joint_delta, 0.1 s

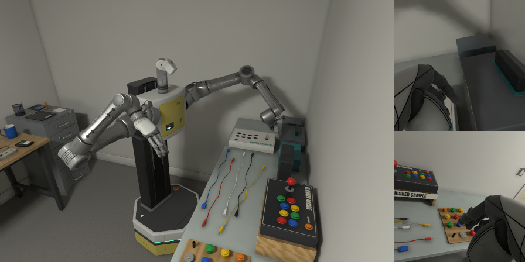R joints 4 84 49 131 -92 101 -121, 381 -381 333, 18 18 -97, 94 -33 12, 104, tips 9 -10 133, 25 112 135, 7 113 135, -11 113 131. L joints 99 66 -117 87 -105 86 -14, 637 474 100, 38 20 -91, 46 -89 0, 43, tips 12 -10 131, 16 -92 132, 6 -47 80, -11 -44 71. Torso joints 642. Base. Camera 1080 -1024 904, -53 71 -47, 80 60 -1

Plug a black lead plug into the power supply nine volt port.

R500501499500500500500500t500500500 L493497500496497494502501t500500500m500500500r500500500 B500500500
